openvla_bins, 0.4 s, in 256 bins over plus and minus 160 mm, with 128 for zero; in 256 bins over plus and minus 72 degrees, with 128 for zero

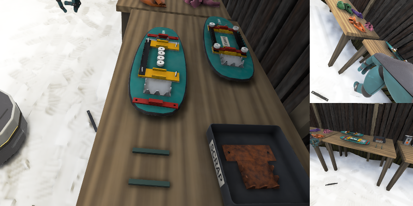R -411 -456 953, -10 68 73, 89 -27 37, 31, tips 15 24 122, 24 71 123, 6 71 123, -9 32 79, -18 32 70. Base. Camera 1338, 10 -67 -73

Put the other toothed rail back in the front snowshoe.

125 146 148 128 128 128 86 128 128 128 128 128 128 128 128 128 128 128 128 128 128 128 128 128 128
